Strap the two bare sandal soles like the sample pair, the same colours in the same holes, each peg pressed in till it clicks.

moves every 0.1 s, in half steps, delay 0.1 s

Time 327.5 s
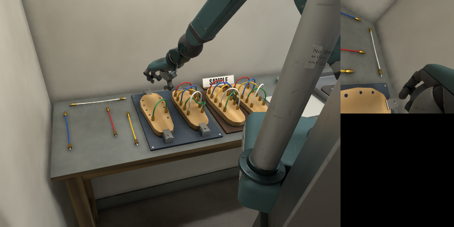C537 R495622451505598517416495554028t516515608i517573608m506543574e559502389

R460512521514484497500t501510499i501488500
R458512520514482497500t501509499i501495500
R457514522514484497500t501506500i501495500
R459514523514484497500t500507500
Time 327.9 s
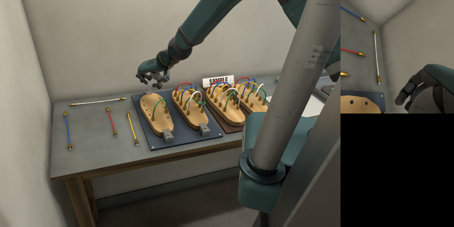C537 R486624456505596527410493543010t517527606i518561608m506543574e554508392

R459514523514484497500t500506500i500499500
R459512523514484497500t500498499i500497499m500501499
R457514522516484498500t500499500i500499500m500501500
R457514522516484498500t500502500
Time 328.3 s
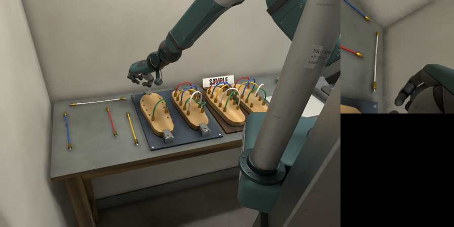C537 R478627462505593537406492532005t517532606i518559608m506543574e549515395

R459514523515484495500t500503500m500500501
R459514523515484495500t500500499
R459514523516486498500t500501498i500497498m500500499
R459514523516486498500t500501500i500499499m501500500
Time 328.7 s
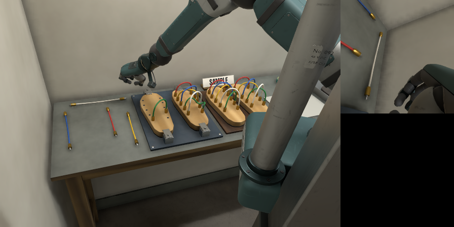C537 R469630467503588547402493520003t517533606i519559608m506544574e545522397

R457516522517486496500t500503500i500497499m500500499
R458518520515486495500t501504499i501497499m500500497
R460522521514486497500t500501501i500502501m500500501
R468530518513490499500t500500501
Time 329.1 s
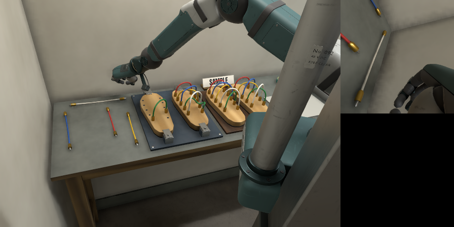C537 R460634472501583556401494510000t518536605i519555607m506544572e540531399

R481540510509494499500i499503501m500500502
R492534503
R498518499
R501504498
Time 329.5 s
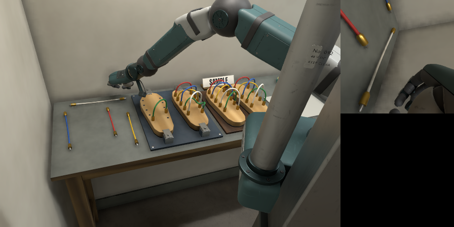C537 R457640474499580560400495505000t518536607i518559608m506543574e538540401

R501500498500500500500
hold
R500506500
R499516502498502499500
R499526502496502500500
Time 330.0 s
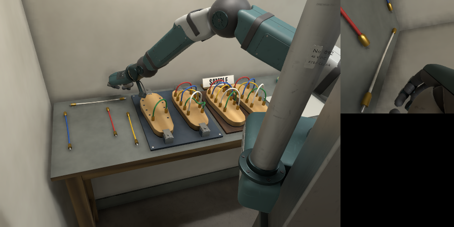C537 R457641474499580560400495505000t518536607i518559608m506544574e537541401

R501528503496502500500
R501528503497502501500
R500528500
R501526496
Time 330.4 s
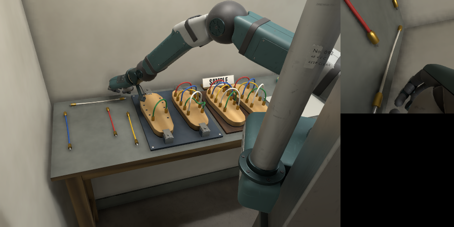C537 R457647475500581558400495507000t518536607i518559608m506544574e537545402

R504520489
R507510481500498500500
R509502476
R508494479500498500500
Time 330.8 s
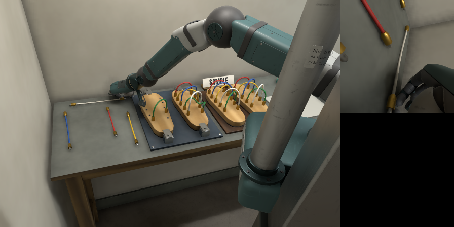C537 R457651473500581558400495507000t517536606i518559608m506544574e536547402

R504482489
R501472498
R499470502
R499478504
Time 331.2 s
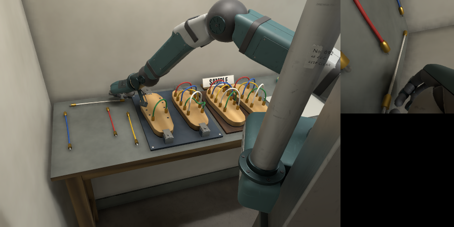C537 R458648470499581558400494506000t517536606i518559608m506544574e536542401

R499488502
hold
hold
hold
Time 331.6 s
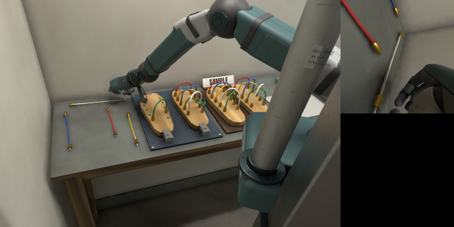C537 R458645470499581558400495506000t518536606i518559608m506544574e537541400

R500498500497502501500t500499500i500501500
R500488500491510507500t500492501i499508500
R501478498482518513500
R501476498477524515500
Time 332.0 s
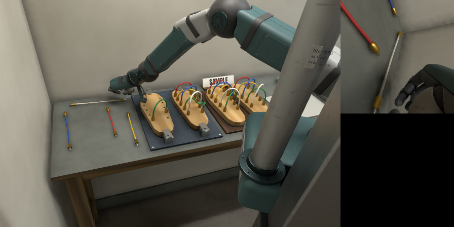C537 R458644470499583556401493509003t517534607i518560608m506544574e537540400

R501478498475526516500t500498499i500502500
R503484499476526517500t500499499
R503488499476524517500
R503492497476524517500
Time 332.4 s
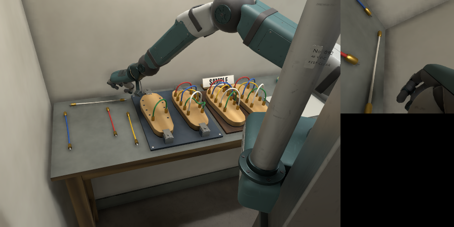C537 R458640469498591541405485528012t518528606i518566608m506544574e538536400

R501494496476526517500
R501496496476526517500
R503496497476526517500
R503496497477524515500
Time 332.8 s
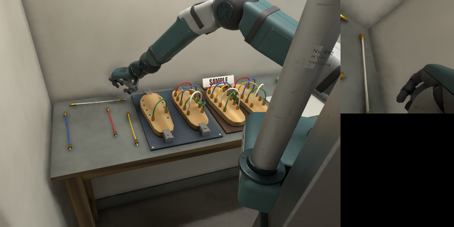C537 R458639468492596526414480548012t518528606i518566608m506544574e539535400

R503496499477524515500
R501494498478526517500
R503494497478526517500
R503496497476526517500
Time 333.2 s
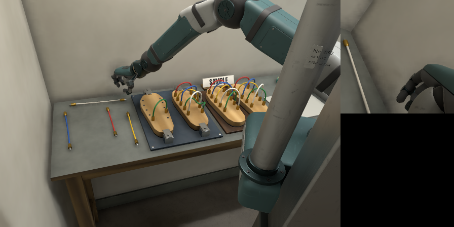C537 R458638467484598512427480566012t518528606i518566608m506544574e540534401

R503498497477526515500
R503498497477526515500
R503496497479526516500
R504496495478526517500
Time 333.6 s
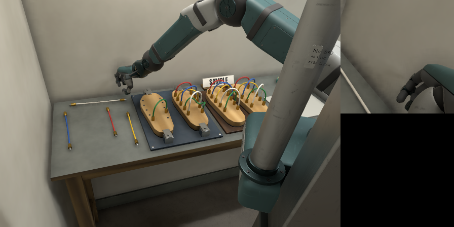C537 R458638466474597500443485581012t518528606i518566608m506544574e541533401

R504498495478526517500
R503500497477526515500
R505506498479524516500
R503524497485518511500
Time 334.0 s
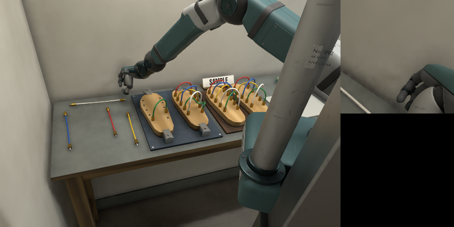C537 R459637465462592491461492592012t518528606i518566608m506544574e541532401

R503538499492510505500
R500530500
hold
hold
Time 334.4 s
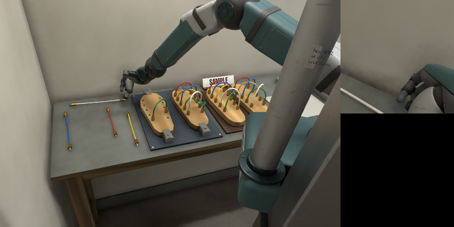C537 R459643464456589488470498595012t518528606i518566608m506544574e540536402

hold
R499514502
R499530502501498496500
R499538502501496496500
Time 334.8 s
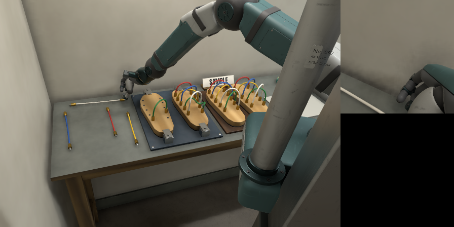C537 R459643464456589488469497595012t518528606i518566608m506544574e540537402

R499536502
R499528502
R500522500
R500512500
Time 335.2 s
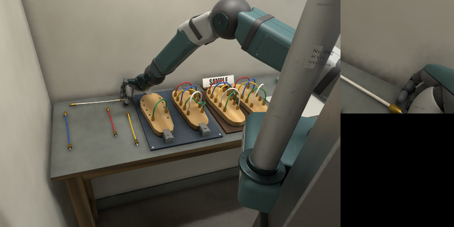C537 R459651465458590488468498595012t518528606i518566608m506544574e539543403

hold
R502504501501498498500
Rt499499501
R502504501500500500500
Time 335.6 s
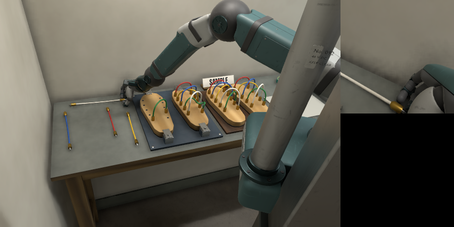C537 R458652465458590488467497594012t518528606i518566608m506544574e538544404

Rt499499501
Rt499499501
Rt499504501i500495500
hold
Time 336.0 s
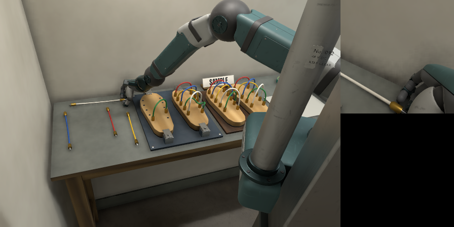C537 R458652465458590488467497594012t518528606i518566608m506544574e538544404

Ri500495500
Rt500503500i501495500
Ri501495500
Rt500502500i501495500
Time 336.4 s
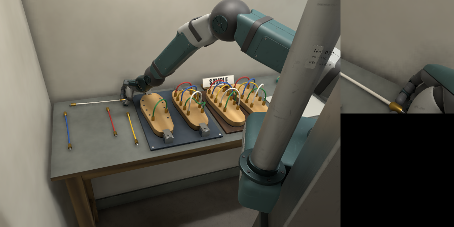C537 R459652465458590488467497594005t518532606i518560608m506543574e538544404

R500504500t499503500i500495500
Rt499504500i500499500
Rt499501500i500498499
Rt500502498i501497497m500500498
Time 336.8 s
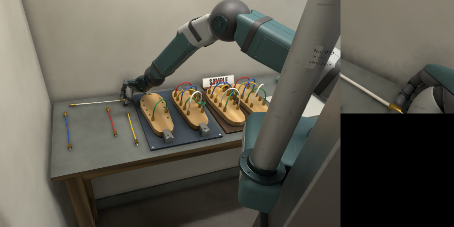C537 R458652465458590488467497594002t518534606i518557609m506543574e538544404

Rt500503498i501495497m500500497
Rm500500497
Rt500504499i501494498m500500497
Rm500500497
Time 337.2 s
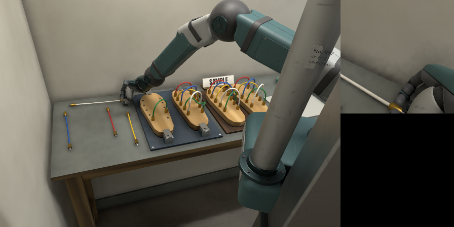C537 R458652465458590488467497594001t519534605i519556608m506544571e538544404

Rm500500497
Rm500500497
R501496498
R501490498m500500497
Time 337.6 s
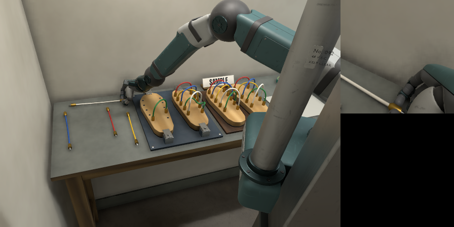C537 R458652465458590488467497594001t519534606i519556608m507544567e538544404

R500484500i501495497m500500497
R500482500t499502499i500497498
R500486500t499501499m500501500
R500494500
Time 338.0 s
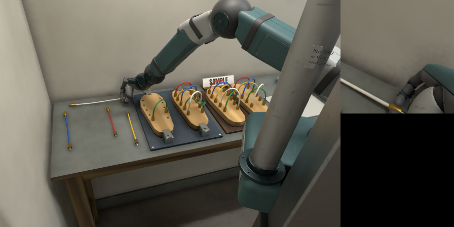C537 R458649465458590488467497594001t518534606i519556608m507544564e539542403

Rt500501499m500500502
hold
R502498501t501502499i501496498m500500502
R500480500t500503498i501495497m500500499
R500458500m500501498
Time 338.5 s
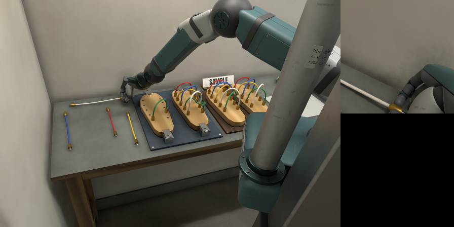C537 R458649465458590488467497594001t518534606i518556608m507544566e539541403

R500434500t500504498i501494497
R500416500m500501498
R501402498501498498500
R500398494500496496500
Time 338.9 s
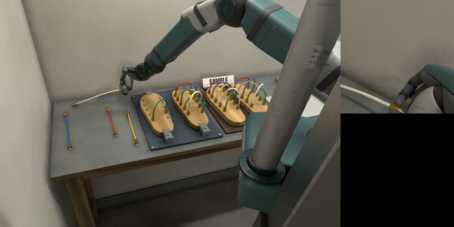C537 R458637465458590488467497595001t518534606i519556608m507545564e541532401

R501408481502488488500
R501424470505478481500
R501444464506472474500
R500456461506470474500m500500499
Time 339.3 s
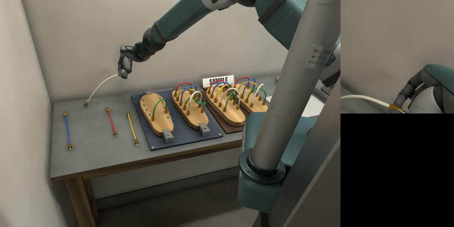C537 R459618462466593487460498591001t518534606i519556608m507545563e545520396

R500462461505470476500
R501462460505470476500
R500462461505470476500
R500464461504468478500
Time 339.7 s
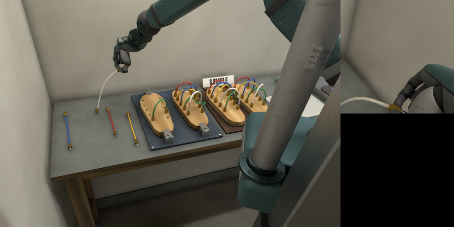C537 R460610454486598486441503581001t518534606i519556608m507545563e547514392

R499468463504468478500
R500474466502468477500
R499480470502468477500
R498486471503468480500
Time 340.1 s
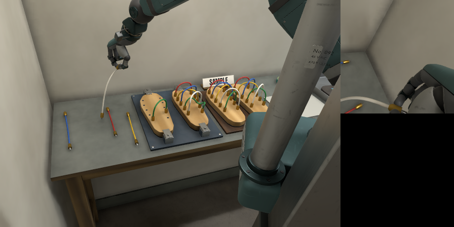C537 R461603447505599488426512566001t518534606i519556608m507545563e547511388

R499494474503468480500
R499498474502468479500
R499500476502468479500
R499500476501466481500
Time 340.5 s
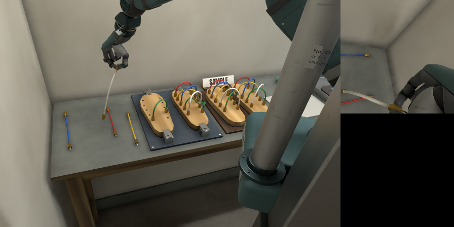C537 R462601441522597494415523547001t518534606i519556608m507545563e544513387

R500498477501466481500
R500500477500466483500
R500502477500466483500
R500500477498466482500
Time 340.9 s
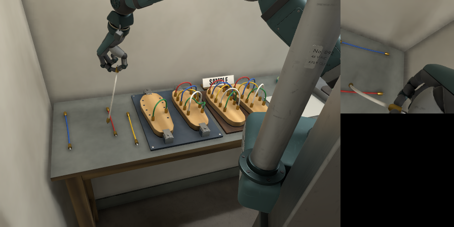C537 R462601437536593502410534526001t518534606i519556608m507545563e541516386

R500498477498466482500
R500500477498466484500
R500500477498466484500
R500500477496464483500
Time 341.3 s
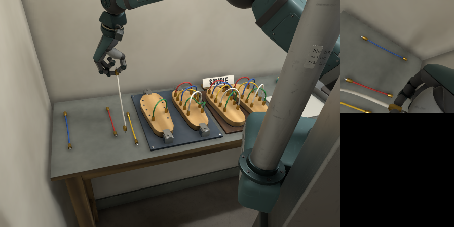C537 R462601433545589511411545503001t518534606i519556608m507545563e538519385

R500500477496464483500
R500502477495464485500
R502500477494466487500
R502500477494466487500
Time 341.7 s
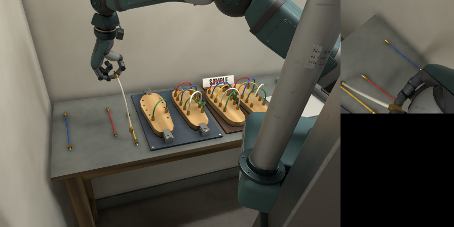C537 R463601428551583521419555479001t518534606i519556608m507545563e535524384

R500500477494464487500
R500500477492464486500
R502500477492464486500
R502500477492466486500
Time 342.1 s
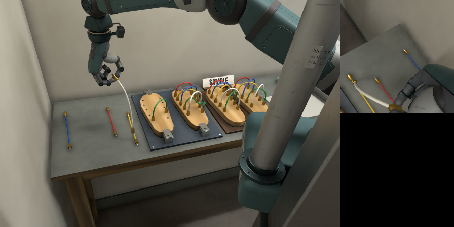C537 R463601424552580531433561458001t518534606i519556608m507545563e531528383

R503500475492466488500
R502500477490464488500
R502500477490464488500
R502502477490466488500
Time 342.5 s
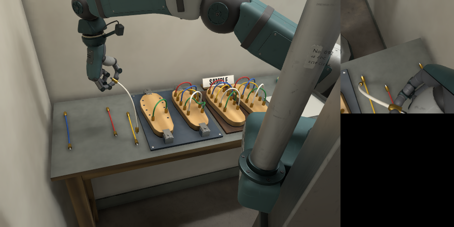C537 R463601419550577540451563439001t518534606i519556608m507545563e529532382

R503500475489466489500
R502500477487466489500
R502498477487464489500
R502500477486464491500
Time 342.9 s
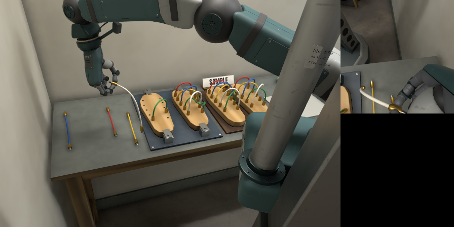C537 R463601415545577546474561425001t518534606i519556608m507545563e526536380

R503500475488466491500
R503500475488466493500
R503500475486464492500
R504500474486464492500
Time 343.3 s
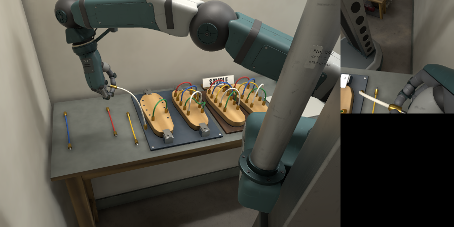C537 R463601410537578550498554416001t518534606i519556608m507545563e524539377

R503500475485466494500
R503498475485466494500
R507498477485466494500t501504498
R514500480483468494500
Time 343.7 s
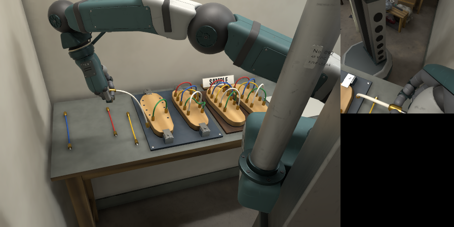C537 R463601405528582550522545413001t518534606i519556608m507545563e523540375

R538498495483476489500
R566500512484486485500
R585498530488500487500t501505498i501494497
R594498540494510489500t501506498i501493496
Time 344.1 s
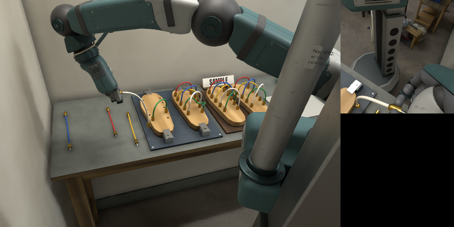C537 R470602404526586545540533415001t519534606i519556608m507545563e525533375

R599498544497516492500t501507497i502492495
R593500542498518495500t501508496i502491494
R561500526t501509496i502490494
Rt501511495i502489493
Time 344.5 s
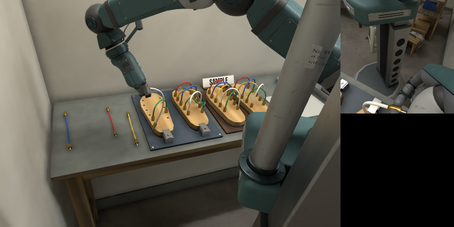C537 R488602411533586539535528411001t519534606i519556608m507545563e535520380

hold
Rt501507497i502492496
R500498500t500504498i501494497
hold
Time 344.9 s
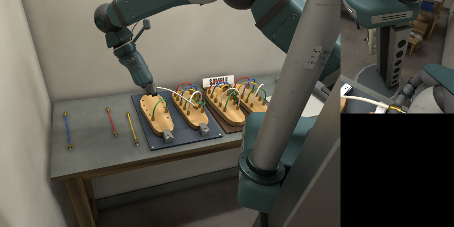C537 R493602413535586538533527409001t519534606i519556608m507545563e536518381

hold
R500498500
hold
hold
